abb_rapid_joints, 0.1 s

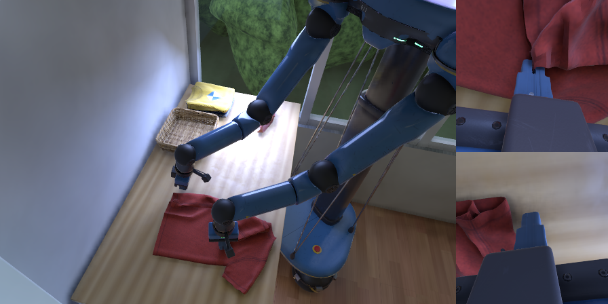R joints -3 34 56 -9 -88 44, 643 -218 29, 5 -16 -99, -65 -75 9, 0. L joints -15 39 47 0 -86 -104, 630 69 23, -1 0 -100, -87 48 0, 2. Torso joints 681. Base. Camera 883 456 1036, -37 -55 -75, -85 52 3
T_ROB_R: MoveAbsJ [-3.4,34.2,55.8,-9.3,-87.7,44.0], vmax, fine, tool0;
T_ROB_R: g_MoveTo 0.0;
T_ROB_L: MoveAbsJ [-14.9,38.9,46.9,0.2,-86.1,-104.2], vmax, fine, tool0;
T_ROB_L: g_MoveTo 2.5;
Set_torso [681.4];
Set_base [0.0,0.0,0.0];

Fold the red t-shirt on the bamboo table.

T_ROB_R: MoveAbsJ [-3.5,34.1,56.0,-9.3,-87.7,44.0], vmax, fine, tool0;
T_ROB_R: g_MoveTo 0.5;
T_ROB_L: MoveAbsJ [-13.9,35.8,55.2,2.7,-89.5,-104.3], vmax, fine, tool0;
T_ROB_L: g_MoveTo 1.2;
